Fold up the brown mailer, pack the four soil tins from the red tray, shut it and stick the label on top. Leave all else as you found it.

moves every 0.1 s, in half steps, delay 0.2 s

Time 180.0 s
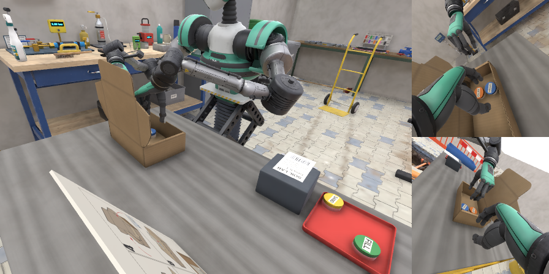C529 R427574451513595472539469413029t515524624i523569626m506569625r490540566l479539559e430571557 L463576417501600502582500442060t515491625i524415626m506416625r490460566l478461560e559547404

L610490416500462496500
L608488416500464498500
L608490414500464498500
L610490414500464496500
L610490414500464496500
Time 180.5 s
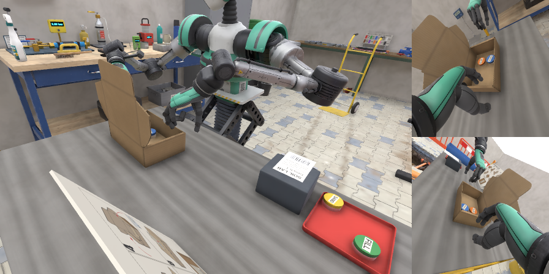C529 R428574451513595472539469413029t515524624i523569626m506569625r490540566l479539559e430571557 L491574395502600503596499473060t515491625i524415626m506416625r490460566l478461560e589539406

L610490414500464498500
L610494414500464498500
L610494414498464498500
L610496414498464498500
L608498414498464498500
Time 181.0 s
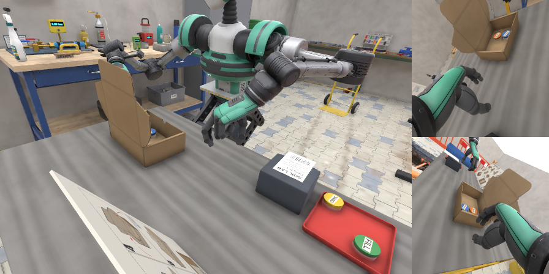C529 R428574451513595472539469413029t515524624i523569626m506569625r490540566l479539559e430571557 L519572373503600504600497505060t515491625i524415626m506416625r490460566l478461560e609526416

L610502416498464498500
L610504416498464498500e516488516
L610508414498462498500
L608514416498462500500
L608522418498464500500
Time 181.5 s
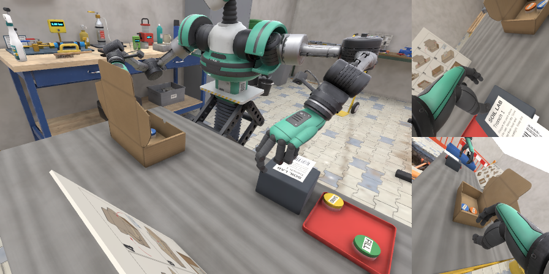C529 R428574451513595472539469413029t515524624i523569626m506569625r490540566l479539559e430571557 L548572350503600504593496537060t515491625i524415626m506416625r490460566l478461560e617517423

L608530418496464500500
L606540420496466498500
L602548424498466498500
L589550434498470500500
L573548448498474500500
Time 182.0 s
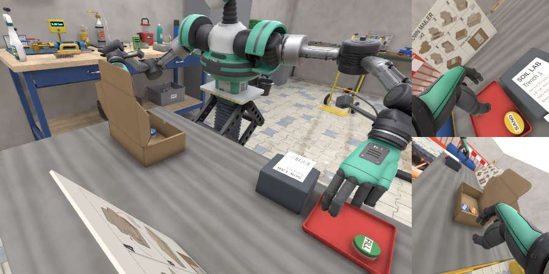C529 R428574451513595472539469413029t515524624i523569626m506569625r490540566l479539559e430571557 L576579329502600503576497565060t515491625i524415626m506416625r490460566l478461560e616519422

L543532471
hold
L500500500498500500500
hold
hold
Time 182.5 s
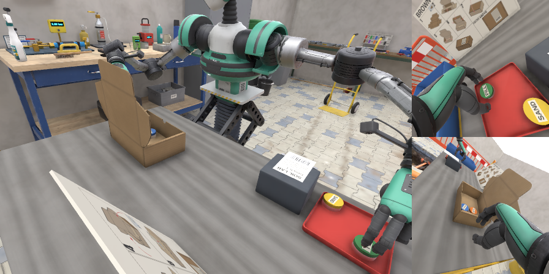C529 R428574451513595472539469413029t515524624i523569626m506569625r490540566l479539559e430571557 L588587320501600502566498575060t515491625i524415626m506416625r490460566l478461560e611525417

hold
hold
L498500500
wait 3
L496522498t500495500i500505500m500506500
L494544498t500489500i500511500m500511500
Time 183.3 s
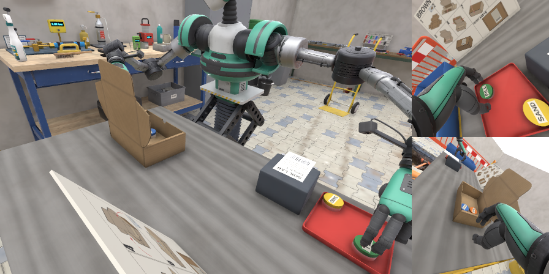C529 R428574451513595472539469413029t515524624i523569626m506569625r490540566l479539559e430571557 L588587320501600502566498575060t515491625i524415626m506416625r490460566l478461560e612525417

L494550500t500489500i500512500m500511500
L498536500t500497499i500501499m500502499
L498520500t500493499i499502499m500504499r500500498l500499498
L498506498t500491499i499502500r500500497l501500497
L498500496t500491499i500504500m500505499r500500497l501499497
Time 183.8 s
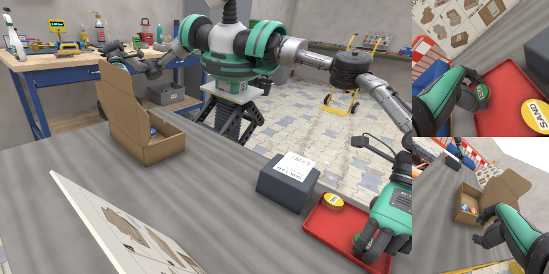C529 R428574451513595472539469413029t515524624i523569626m506569625r490540566l479539559e430571557 L587596320501600502566498575042t515482624i524425625m506425625r490460566l478461560e610528416

L496500496t500490498i500505499m500507498r500500497l501499497
Lt500489498i500506499m500509498r500500497
Lt500488497r500500497l500500498
Lt500488498r500500497l500500498
Ll500500498
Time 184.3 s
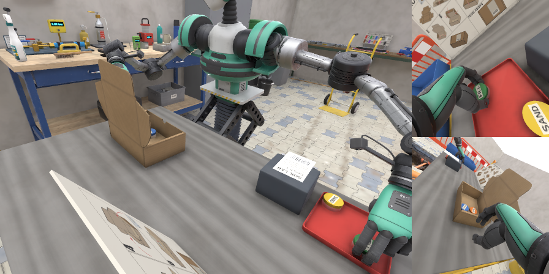C529 R428574451513595472539469413029t515524624i523569626m506569625r490540566l479539559e430571557 L586597319501600502566498575037t516479624i524428625m506426625r490460561l479460555e609529415

Lr500499497l500499498
hold
hold
L500498500r499499499l500499499
L500492500
L500464500
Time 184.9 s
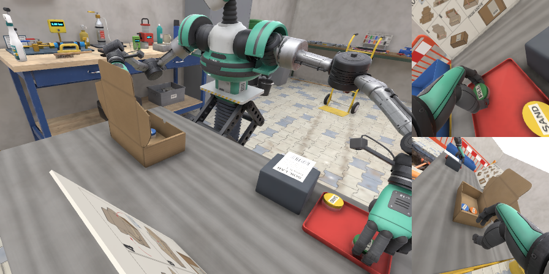C529 R428574451513595472539469413029t515524624i523569626m506569625r490540566l479539559e430571557 L586597319501600502566498575037t516480624i524428625m506426625r490459557l479459552e609529415

L494434502500502500500r500498499
L462424513498512502500
L425434528496526504500
L401448542494536504500
L391460550494540504500
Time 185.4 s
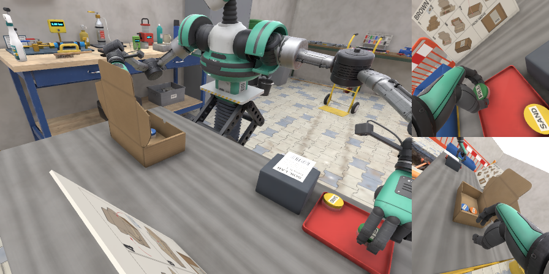C529 R428574451513595472539470413029t515524624i523569626m506569625r490540566l479539559e430571557 L583586319500600501568499573037t515479624i524428625m506426625r490457556l478458551e611526417

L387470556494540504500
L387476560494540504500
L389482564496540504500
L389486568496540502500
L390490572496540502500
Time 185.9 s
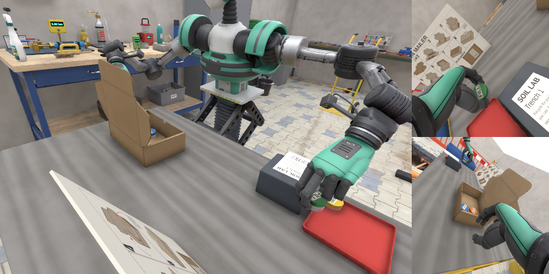C529 R428574451513595472539470413029t515524624i523569626m506569625r490540566l479539559e430571557 L556576332497600496589505546037t515479624i524428625m506426625r490457556l478458551e613522419

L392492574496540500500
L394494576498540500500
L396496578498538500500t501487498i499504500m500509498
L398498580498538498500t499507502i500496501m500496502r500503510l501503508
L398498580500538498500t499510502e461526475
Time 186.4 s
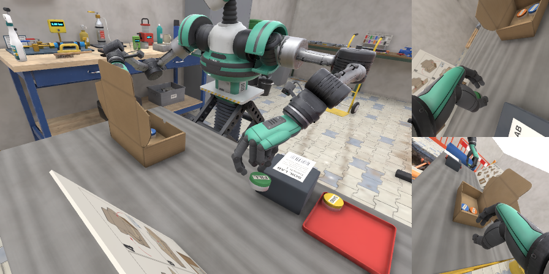C529 R428574451513595472539469413029t515524624i523569626m506569625r490540566l479539559e430571557 L528574351495600494599506512024t516471623i523432624m506432624r490457556l478458551e610526416

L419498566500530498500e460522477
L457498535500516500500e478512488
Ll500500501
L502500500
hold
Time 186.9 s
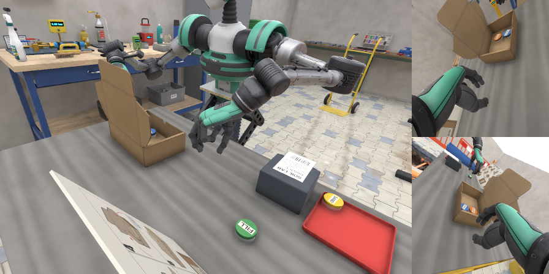C529 R427574451513595472539469413029t515524624i523569626m506569625r490540566l479539559e430570557 L506573368495600494599504484034t515478624i523428625m506429626r490460566l479461559e601531411

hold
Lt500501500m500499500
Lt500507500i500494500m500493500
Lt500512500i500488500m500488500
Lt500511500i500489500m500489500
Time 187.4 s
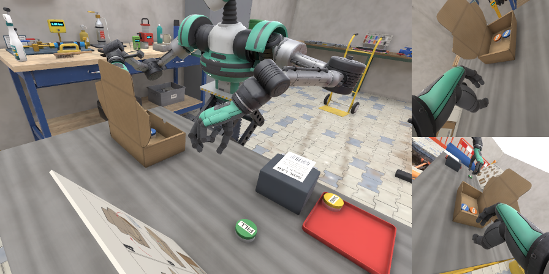C529 R428574451513595472539469413029t515524624i523569626m506569625r490540566l479539559e430571557 L507573368494600494599505484035t515478624i523428625m506428626r490460566l479461560e601531411

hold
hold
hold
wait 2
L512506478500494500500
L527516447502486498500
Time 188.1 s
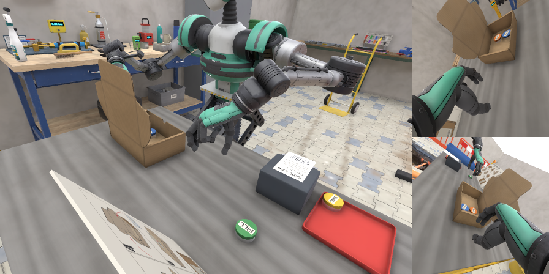C529 R428574451513595472539469413029t515524624i523569626m506569625r490540566l479539559e430571557 L507574368494600494599505484060t515491624i523416625m506415626r490460566l479461560e601531411

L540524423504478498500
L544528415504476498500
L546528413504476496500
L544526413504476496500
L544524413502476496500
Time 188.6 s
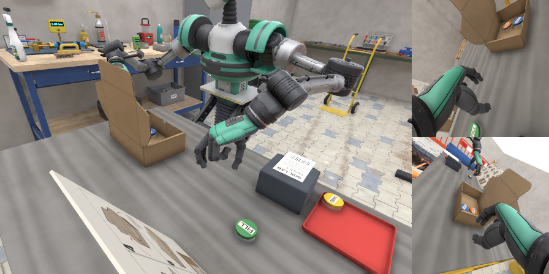C529 R428574451513595472539469413029t515524624i523569626m506569625r490540566l479539559e430571557 L514578354496600496600504498060t515491624i523416625m506415626r490460566l479461560e600533410

L546526413502476496500
L542524421502478498500
L536522429502480498500
L523514452500486498500
L510504480
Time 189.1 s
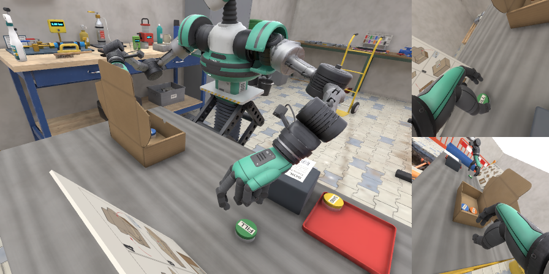C529 R428574451513595472539469413029t515524624i523569626m506569625r490540566l479539559e430571557 L525585332499600500598501518060t515491624i523416625m506415626r490460566l479461560e590537406

hold
hold
hold
hold
L494524502t500495500i500504500m500504500
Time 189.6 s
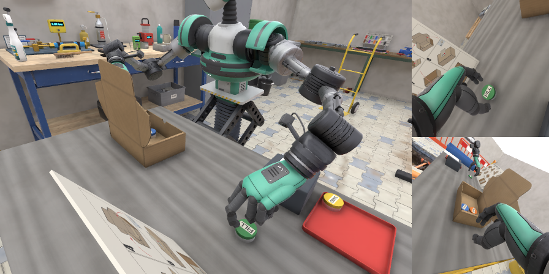C529 R428574451513595472539469413029t515524624i523569626m506569625r490540566l479539559e430571557 L528587326500600500597500524060t515491624i523416625m506415626r490460566l479461560e586538405

L488546504t500489500i500509500m500510500
L490550504t500488500i500512500m500512500e492512500
L496536500t501496500i500502500m500502499l500500499e496506502
L500516500t500501500i500501500m500501500l501500500
Lt500499500i500502500m500502500
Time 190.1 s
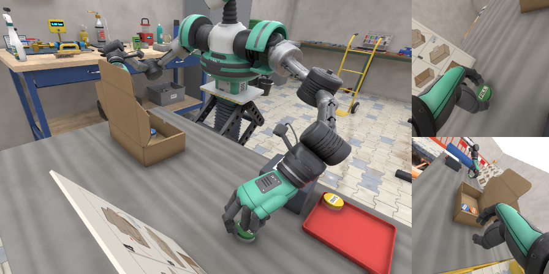C529 R428574451513595472539469413029t515524624i523569626m506569625r490540566l479539559e430571557 L526594327500600500597500524042t515481625i523424625m506424626r490460566l479461560e585540405

L500500500t500494499i500505499m500506499r500500499l500500499
Lt501488498i500507499m500507498r500500497l500500497
Lt501487497m500507498l501500497
Lt501487497i499506499m500507498r500500497l501499497
Lm500508498r500500497
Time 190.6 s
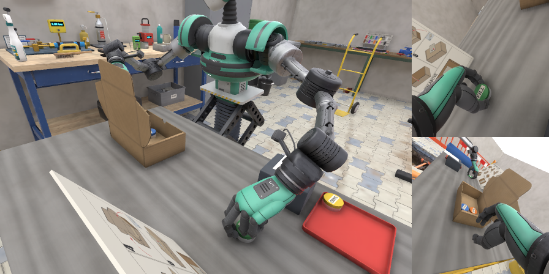C529 R428574451513595472539469413029t515524624i523569626m506569625r490540566l479539559e430571557 L526596327500600500597500524039t515481624i524427625m506426625r490460564l479461558e584541405

Lt500487498l500500498
Lr500500497l500500498
hold
Lr500499497l500499498
L500498500
L500492500
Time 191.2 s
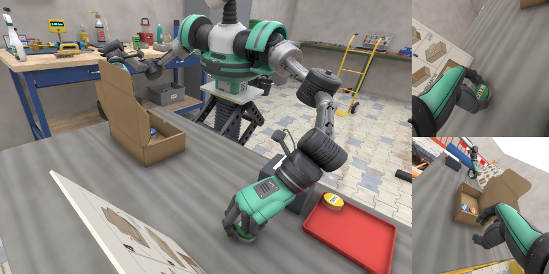C529 R428574451513595472539469413029t515524624i523569626m506569625r490540566l479539559e430571557 L526596327500600500597500524039t515481624i523428625m506426625r490460559l479460554e584541405

L500464502r500499499l500499499
L496434508500502500500
L473432533500514502500
L447450565502528504500r499499499l500499499
L428468589504538506500
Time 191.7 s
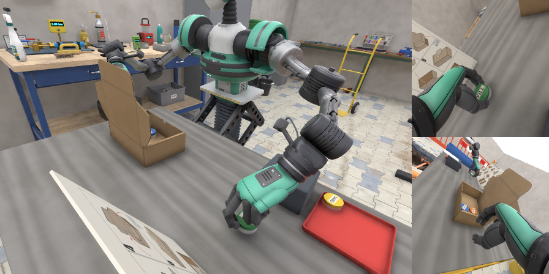C529 R428574451513595472539470413029t515524624i523569626m506569625r490540566l479539559e430571557 L526588327500600500597500523039t515481624i523428625m506426625r490458557l478459552e586539405

L420476596502540506500
L416478600502540504500e498500500
L418480602502538504500e492498496
L418480604502538504500
L420482604500536502500
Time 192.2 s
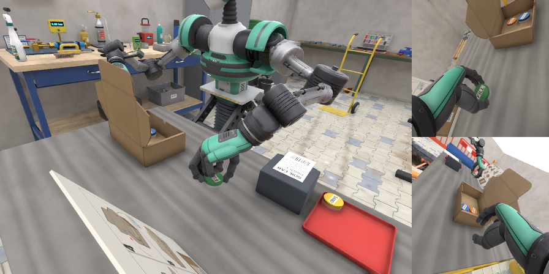C529 R428574451513595472539470413029t515524624i523569626m506569625r490540566l479539559e430571557 L507580351496600502599504490039t515481624i523428625m506426625r490458556l478458551e588538406

L420480604500536502500
L420482602498534500500
L418486602498534500500e450508491
L414488600498532498500e436506491
L408492594498532498500e418506490
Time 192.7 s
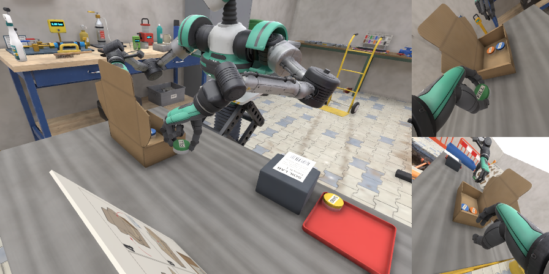C529 R428574451513595472539470413029t515524624i523569626m506569625r490540566l479539559e430571557 L486576377496600502591504460039t515481624i523428625m506426625r490458556l478458551e582540404

L404496588498530496500
L408500572498526496500
L419502554498520496500
L451502529498512498500
L482500512
